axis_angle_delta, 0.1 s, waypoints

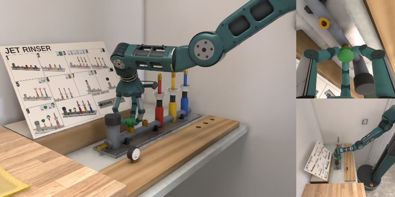R 563 258 63, 0 0 -100, -73 68 0, 31, tips 0 -23 151, 21 12 151, -21 12 152. Base. Camera -284 673 382, 84 -48 -25, -50 -87 0

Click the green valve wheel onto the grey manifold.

position: 0.0 0.0 0.2; rotation: -0.17 -0.29 0.94 0.5; gripper: 1.7; thumb: 0.0 1.7 -0.8; index: -2.3 -1.3 -1.3; middle: 2.3 -1.3 -1.4
base: 0.0 0.0 0.0
